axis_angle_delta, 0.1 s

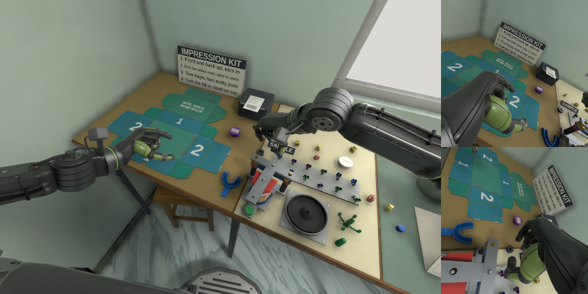R 478 -57 123, -1 -1 -100, 71 70 -2, 20, tips 17 23 106, 17 72 108, 6 43 74, -10 40 66, -21 39 60. L 418 220 137, 33 -79 -52, -92 -39 1, 41, tips 15 -9 125, 15 -85 125, 6 -44 75, -10 -40 66, -22 -39 60. Base. Camera 98 15 559, 63 11 -77, 17 -98 0

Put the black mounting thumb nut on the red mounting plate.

right position: 2.9 0.1 -1.7; rotation: 0.01 -0.04 -1.00 9.0; gripper: 2.0; thumb: 0.0 0.0 0.0; index: 0.0 0.0 0.0; middle: 0.0 0.0 -0.1; ring: 0.0 0.0 0.0; little: 0.0 0.0 -0.1
left position: 0.0 0.0 0.0; gripper: 4.1; thumb: 0.0 0.0 0.0; index: 0.0 0.1 0.0; middle: 0.0 0.0 0.0; ring: 0.0 0.0 0.0; little: 0.0 0.0 0.0
base: 0.0 0.0 0.0
